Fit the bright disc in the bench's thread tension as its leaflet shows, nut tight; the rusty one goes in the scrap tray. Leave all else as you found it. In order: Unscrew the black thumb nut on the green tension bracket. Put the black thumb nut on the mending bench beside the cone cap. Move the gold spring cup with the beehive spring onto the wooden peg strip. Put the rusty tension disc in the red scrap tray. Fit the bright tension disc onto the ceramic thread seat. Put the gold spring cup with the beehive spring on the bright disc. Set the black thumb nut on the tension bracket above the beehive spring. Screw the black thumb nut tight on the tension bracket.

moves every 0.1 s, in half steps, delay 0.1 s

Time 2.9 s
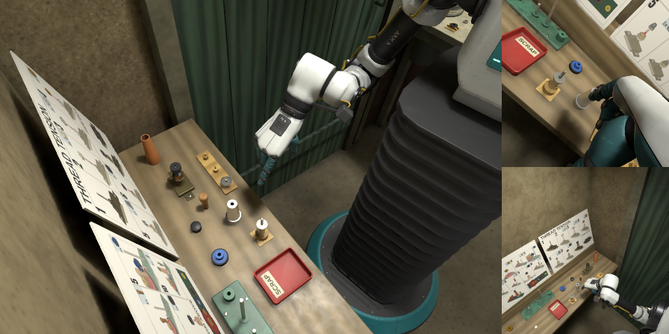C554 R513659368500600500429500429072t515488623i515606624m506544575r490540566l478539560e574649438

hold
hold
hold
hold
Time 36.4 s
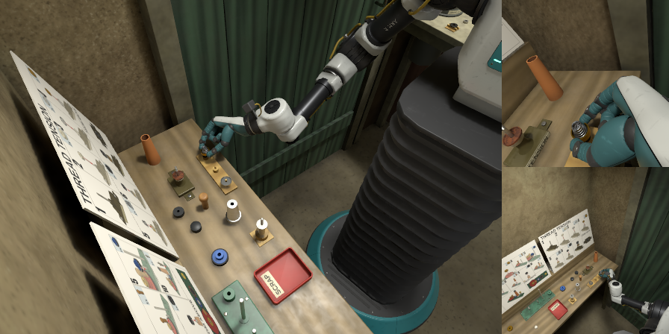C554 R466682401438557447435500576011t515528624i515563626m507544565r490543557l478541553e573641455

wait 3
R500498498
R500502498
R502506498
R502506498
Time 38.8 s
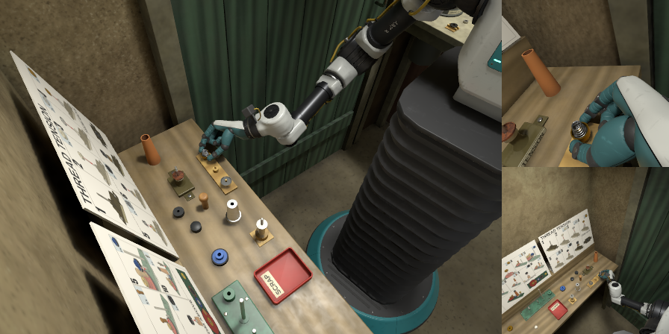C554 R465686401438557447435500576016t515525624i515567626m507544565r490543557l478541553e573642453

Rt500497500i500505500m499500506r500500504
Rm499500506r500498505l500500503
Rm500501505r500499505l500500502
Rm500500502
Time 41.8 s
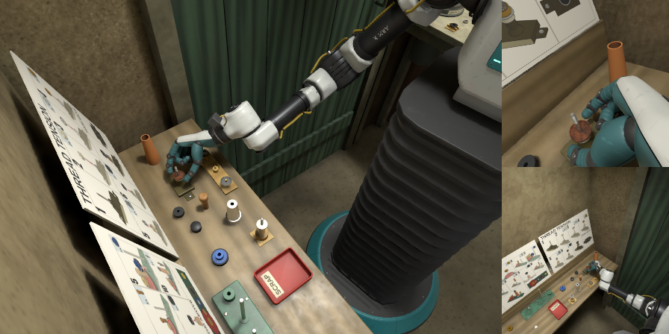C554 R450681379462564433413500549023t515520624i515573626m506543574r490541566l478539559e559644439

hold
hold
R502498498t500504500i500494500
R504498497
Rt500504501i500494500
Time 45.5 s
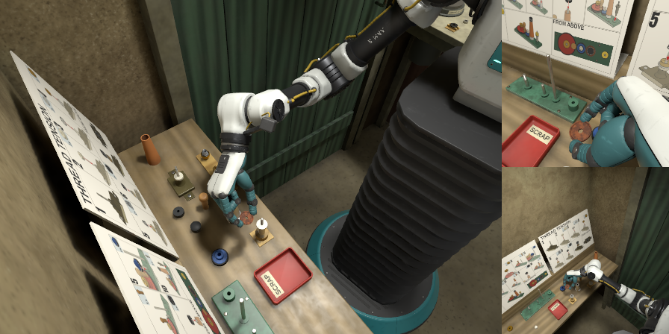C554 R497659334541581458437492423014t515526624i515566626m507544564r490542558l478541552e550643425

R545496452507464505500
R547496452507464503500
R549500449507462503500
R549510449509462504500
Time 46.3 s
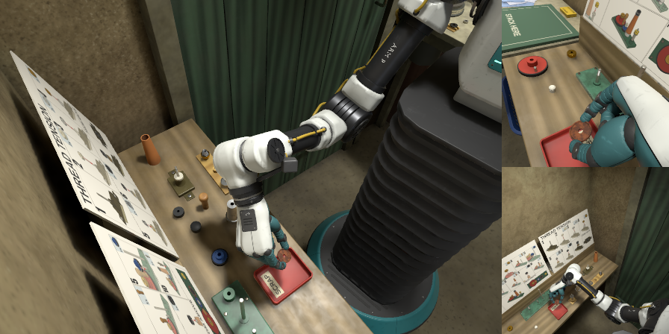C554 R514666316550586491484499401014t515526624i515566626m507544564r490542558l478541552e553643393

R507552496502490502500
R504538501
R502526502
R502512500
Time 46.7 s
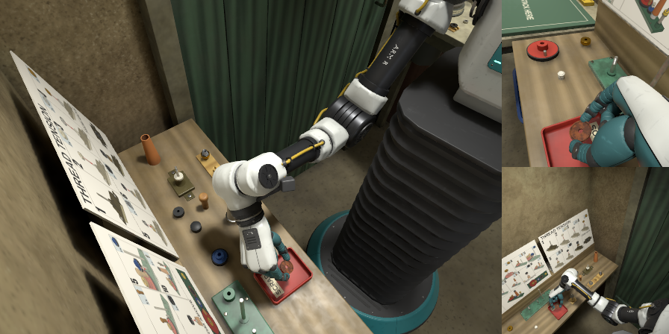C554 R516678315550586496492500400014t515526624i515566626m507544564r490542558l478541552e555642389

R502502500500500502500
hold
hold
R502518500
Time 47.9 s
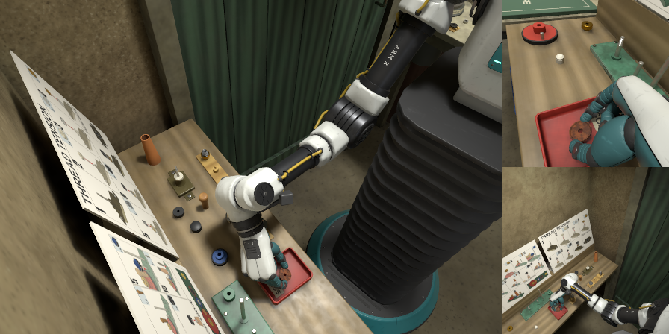C554 R515688315550587496492500400014t515526624i515566626m507544564r490542558l478541552e555642388

hold
Rt500506499i501493499
Rt500502499i500498499r500499500
Rt500499500i500501500
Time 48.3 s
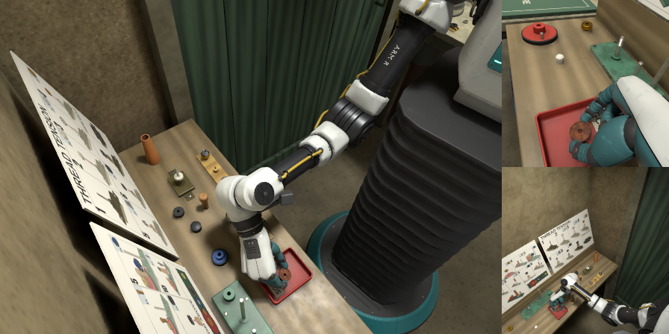C554 R515688315550587496492500400015t515526625i515566626m507544564r490542558l478541552e555642388

Rt500497500i500503500
Rt500495500i500505500
Rt500494500i500507500m500499504r500499504l501498502
Rt500496500i500505500m500500506l500498505
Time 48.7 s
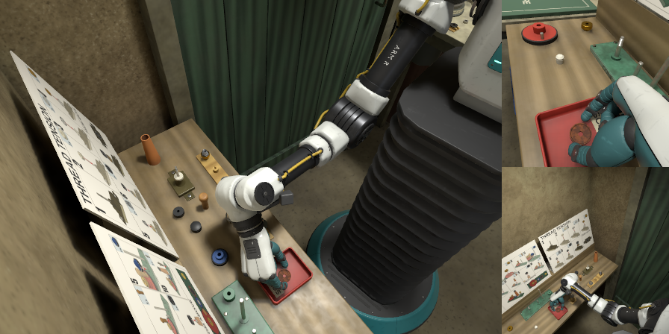C554 R516688315550587496492500400022t514521625i515572626m507544565r490541558l479540552e555642388

Rt501500500i500502500m500500506l500499505
Rm500500505r500500502l500500503
Rm500500504r500500502l501500502
R502494500r500500502
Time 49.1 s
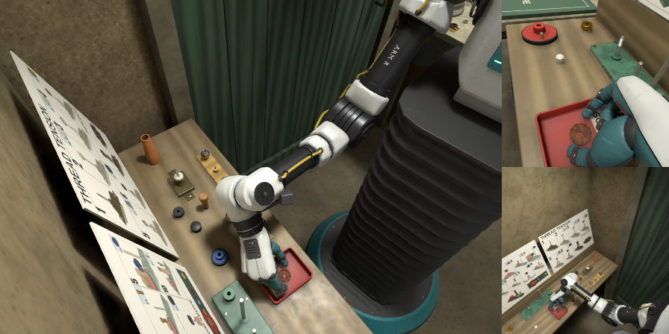C554 R516688315550587496492500400023t515520625i515574626m507544573r490540563l479539557e555642388

R502484502r500500502l500500502
R502472502r500500502
R502460502r500500502
R502448502500502500500
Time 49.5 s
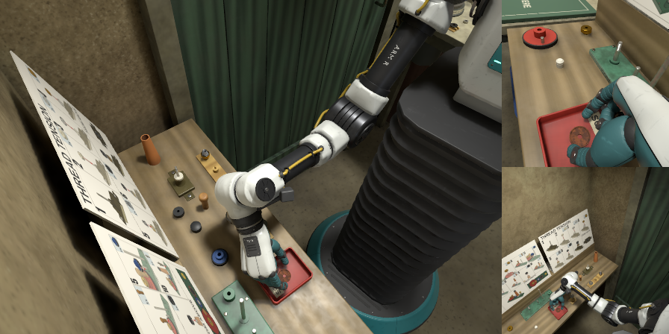C554 R515684315550587496492500400023t515521625i515574626m507544574r490540565l478539559e555643388

R501436504498516498500
R500430510495528497500
R496432519493534497500
R491438526493536497500
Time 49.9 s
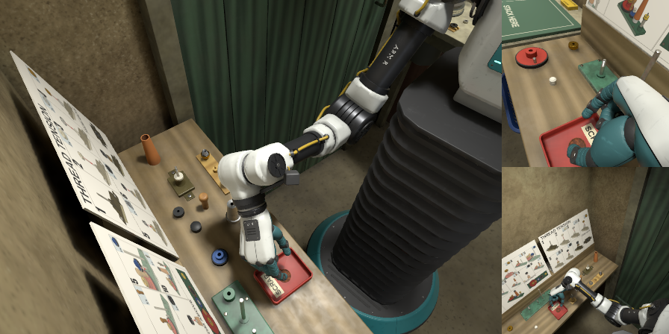C554 R515669317549586485475497403023t515521625i515574626m507544574r490540566l478539559e557646396

R486450533493536495500
R484460540493536495500
R480470545493536497500
R481476547493536497500
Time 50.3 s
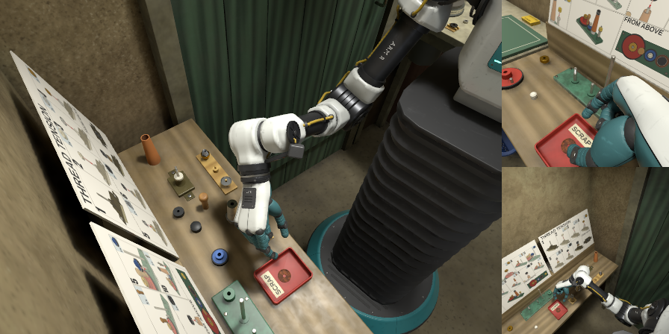C554 R510661324544584468449493414023t515521625i515574626m507544574r490540566l478539559e558648411

R481484547493536497500
R479492547493536497500
R479496547493536497500
R480498545493536497500
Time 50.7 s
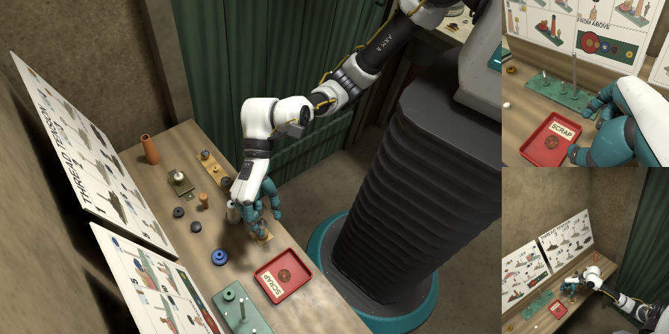C554 R506659333536581454430491429023t515521625i515574626m507544574r490540566l478539559e559648424

R480500545493536497500
R480500545493536497500
R482498542493536497500
R482498542493536497500
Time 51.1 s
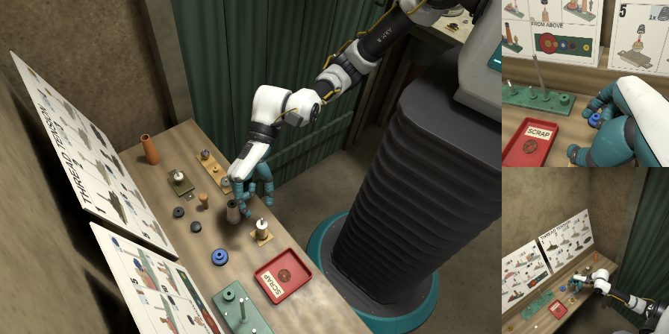C554 R501659343524578442414490451023t515521625i515574626m507544574r490540566l478539559e563645439

R482500542493536497500
R482500540493536497500
R482498540493536497500
R482500540493536497500
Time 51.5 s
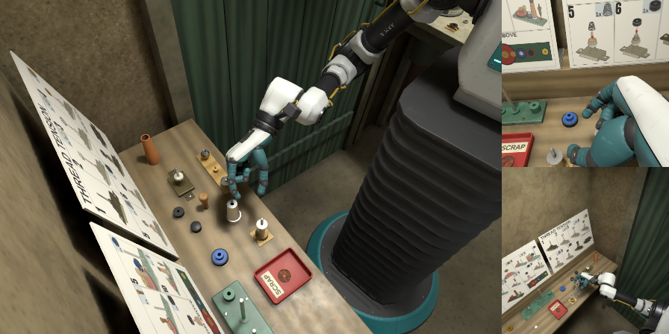C554 R496659352509574433403490476023t515521625i515574626m507544574r490540566l478539559e568643448

R480500541494536499500
R480500541493536497500
R480500541493536497500
R480502541493536497500
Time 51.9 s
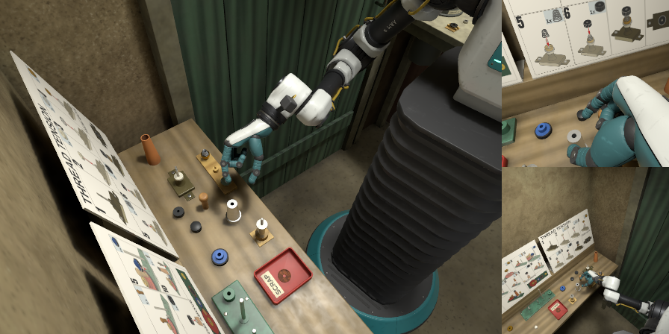C554 R490659363490570430401492506023t515521625i515574626m507544574r490540566l478539559e572641455

R480506543493536497500
R480512541493536497500
R479522539493536497500
R481532536493536497500
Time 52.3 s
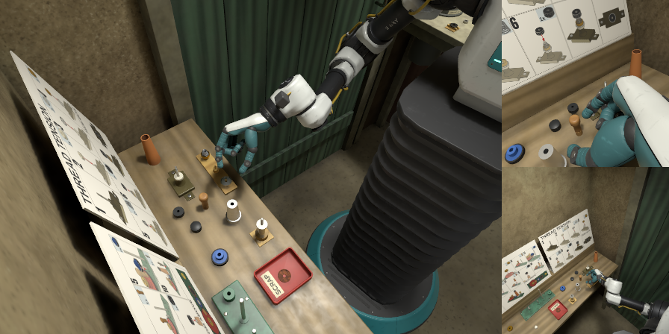C554 R485662373472567431406495533023t515521625i515574626m507544574r490540566l478539559e575640457

R486542529493538497500
R490552520495538497500
R494562511495536497500
R497566505496530499500
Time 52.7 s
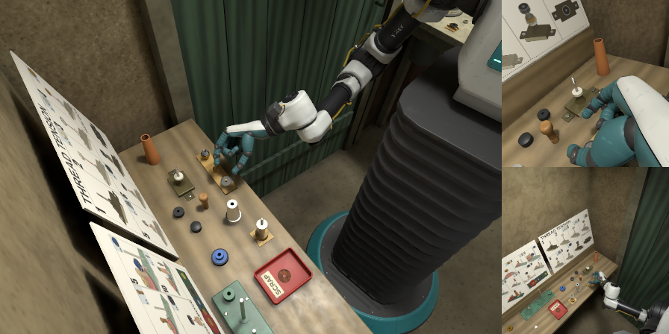C554 R482671378458565437416498555023t515521625i515574626m507544574r490540566l478539559e581645450

R500560500498518498500
R502550498
R502538500
R502526500
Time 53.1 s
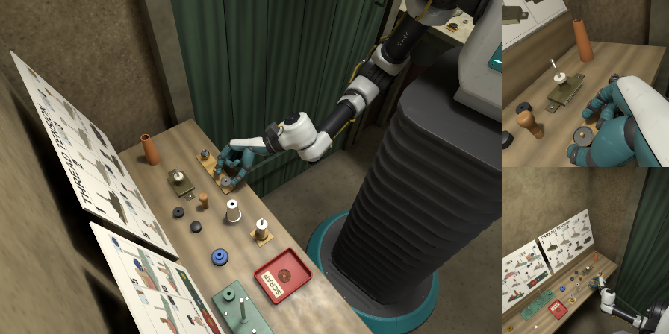C554 R481684379451564441423500564023t515521625i515574626m507544574r490540566l478539559e586650441

R502512498
hold
hold
hold
hold
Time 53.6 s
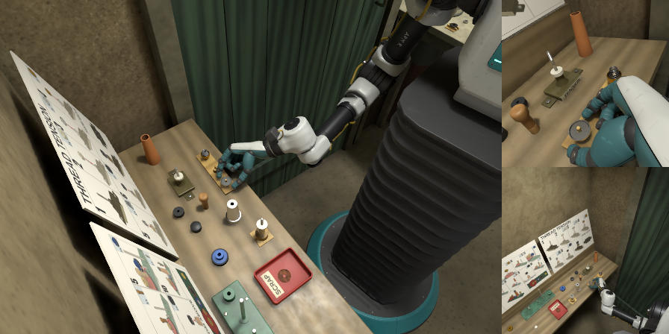C554 R481686379451564441423500564023t515521625i515574626m507544574r490540566l478539559e586650440

hold
R498498498
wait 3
R501498496t500505500i500494500
hold
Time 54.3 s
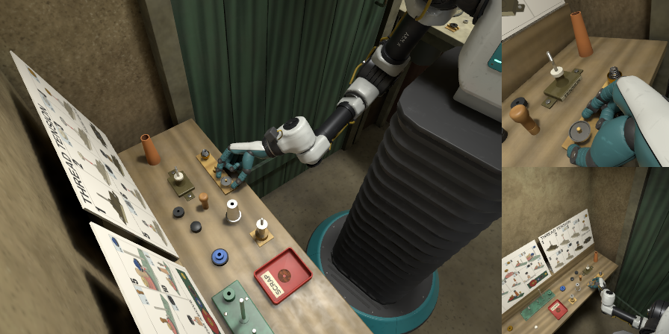C554 R481686379452564441423500563023t515521625i515574626m507544574r490540566l478539559e586650440

Rt499505500i500493500
R502496498t499505500i500493500
Rt500505500i501493500
Rt501503499i501495499
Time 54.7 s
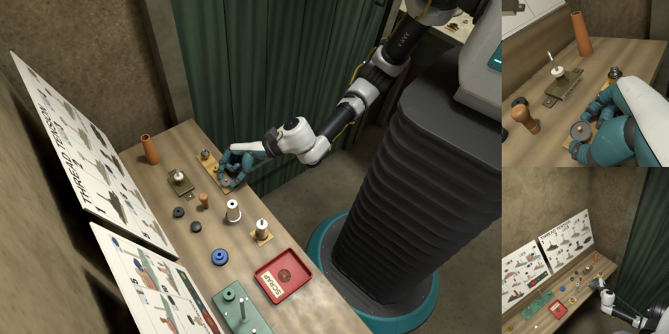C554 R481686378451564441423500563015t515526625i515567626m507544574r490540566l478539559e586650440

Rt501508498i501492497m500500498r500500498l501500498
Ri501492497m500500497r500500497
R502490498t501510498i501490498m500500497l501500497
R502482498m500500497r500500497
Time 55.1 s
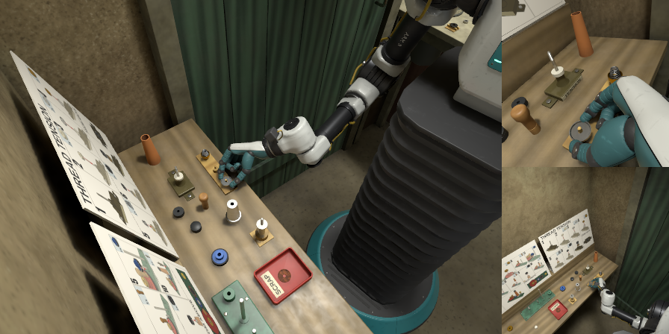C554 R481686378452565441423500563014t515526625i515566625m507544572r490540563l479539558e586650440

R502474498m500500497r500500497l500500498
R500466498t501509498m500500497r500500497l500500498
R496448499500498500500
R485434499500494500500m500500497r500501498l500501498
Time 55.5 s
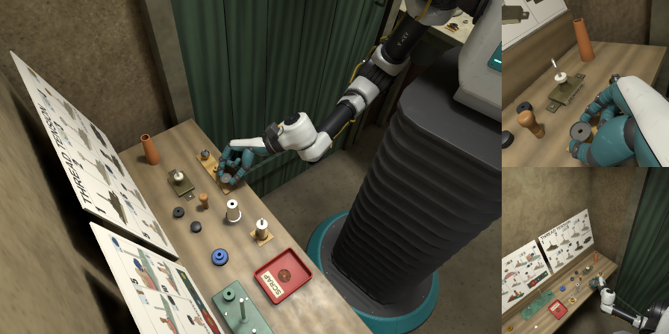C554 R481681378452564441423500564014t515527625i515566626m507544568r490540560l479539555e586650441

R464430501500490500500
R439438502500488502500
R420456500500488502500m500500498r499501499l500501499
R410478500500488500500
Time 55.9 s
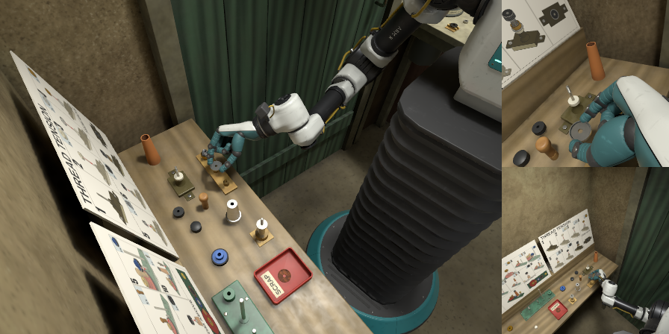C554 R472667379456564437418500557014t515527625i515566626m507544565r490541559l479540553e570643449

R414490501500490500500
R425496501500490500500
R441502500
R457506500500496502500
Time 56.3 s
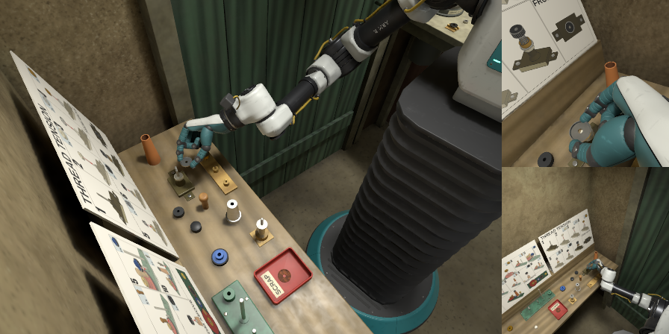C554 R454666379461564433414500550014t515527625i515566626m507544564r490542558l478541552e557640447

R480512500
R494516499
R502512500502500500500
hold
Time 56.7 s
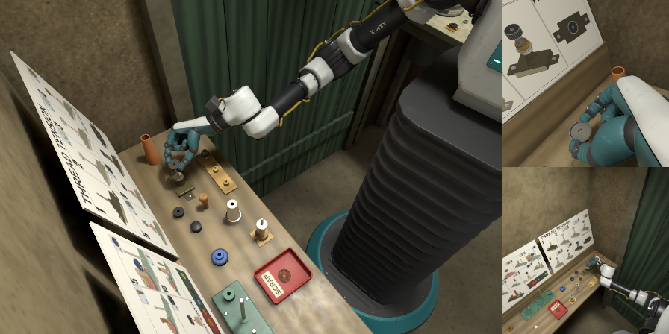C554 R450669379462564433413500549014t515527625i515566626m507544564r490542558l478541552e556640444

hold
hold
R502500498
R502504498
R502504498
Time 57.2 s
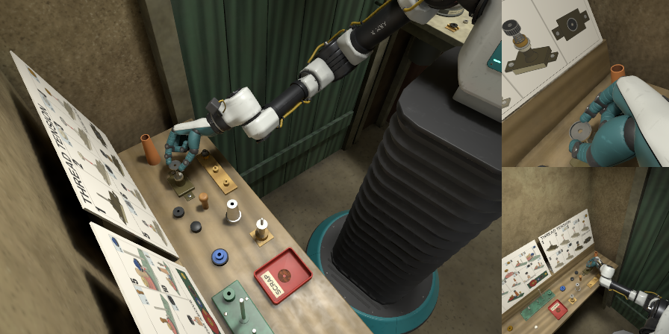C554 R450670379462564433413500549014t515527625i515566626m507544564r490542558l478541552e556640444

R502504500
hold
hold
R502496498
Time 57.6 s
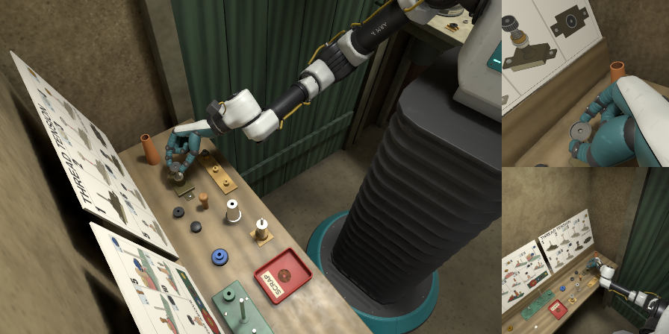C554 R450671379462564433413500549014t515527625i515566626m507544564r490542558l478541552e557641444

hold
hold
hold
hold
R504496499
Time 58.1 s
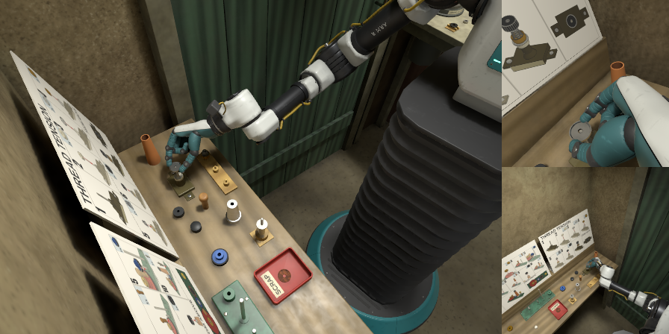C554 R450671379462564433413500549014t515527625i515566626m507544564r490542558l478541552e557641444

hold
hold
hold
R502504498
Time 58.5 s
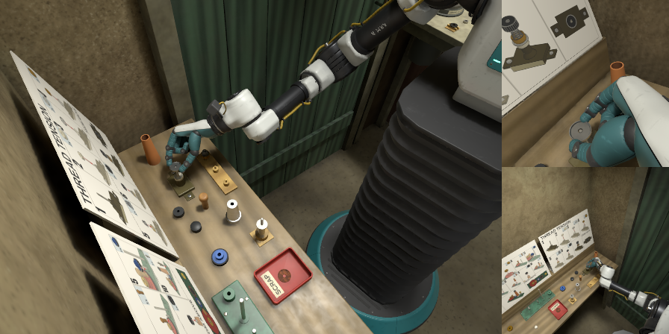C554 R450671379462564433413500549013t515527625i515566626m507544564r490542558l478541552e557641444

R502514498
R502522498
R500528500
R502530500
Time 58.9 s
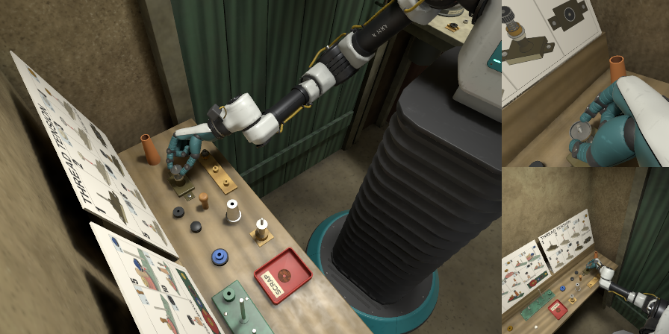C554 R450675379462564433413500549013t515527625i515566626m507544564r490542558l478541552e558642442

R502526500t500508498i502489497r500501499
R502516498
R502508498
hold
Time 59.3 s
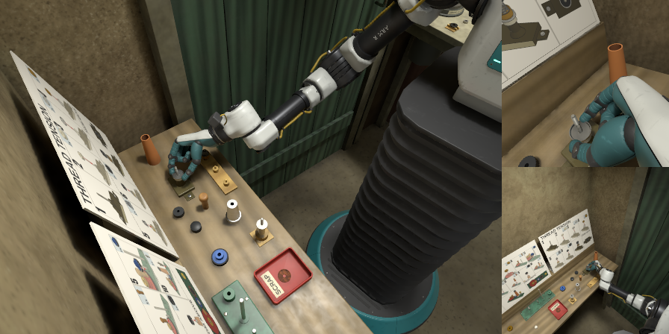C554 R450680379462564433413500549014t515526625i515566626m507544564r490543557l478541552e559644439

hold
hold
Rt500504499i500495499
Rt501500500i500499500
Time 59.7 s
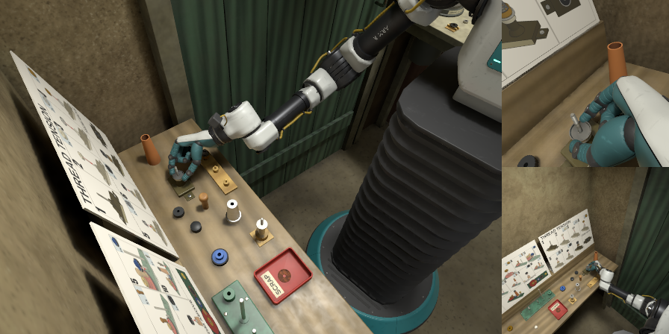C554 R450680379462564433413500549014t515526624i515566626m507544564r490543557l478541552e559644439

Rt500498500i500502500
Rt500496500i500504500
Rt500494500i500507499m500500502r500500502l500500502
Rt500497500i500505499m500500506r500498504l500500503
